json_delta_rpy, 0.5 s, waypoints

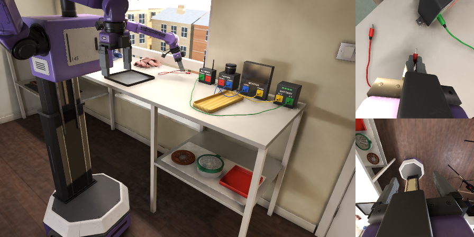R 447 -137 294, 0 0 -100, 0 -100 0, 94. L 222 705 76, 31 22 -93, 55 -83 -1, 10. Base. Camera 1057 -755 537, -45 77 -45, 85 52 5

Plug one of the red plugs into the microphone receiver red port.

{"right": {"position": {"x": 0.2, "y": -0.1, "z": 0.3}, "rotation": {"roll": 0.1, "pitch": 0.0, "yaw": 0.0}}, "left": {"position": {"x": 70.3, "y": -89.5, "z": 5.8}, "rotation": {"roll": -0.7, "pitch": -0.2, "yaw": 21.9}, "grip": 0.00}}
